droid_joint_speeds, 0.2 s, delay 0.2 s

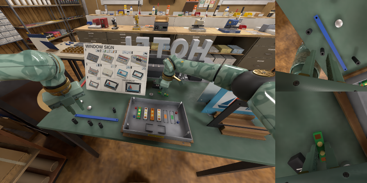R joints 99 23 -99 65 -116 96 132, 617 -172 16, 0 0 -100, -88 48 0, 17. L joints 134 59 -123 126 129 -93 128, 414 263 114, 1 0 -100, 64 -77 0, 25. Torso joints 261. Base. Head 0 44. Camera 181 0 449, 72 0 -70, 0 -100 0

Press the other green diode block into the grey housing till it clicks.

[0.33, 0.11, 0.01, 0.22, 0.05, 0.31, -0.05, 1.00, 0.00, -0.01, 0.00, -0.01, 0.00, 0.00, 0.00, 0.78, 0.000, 0.000, 0.000, 0.00, 0.00, 0.00]
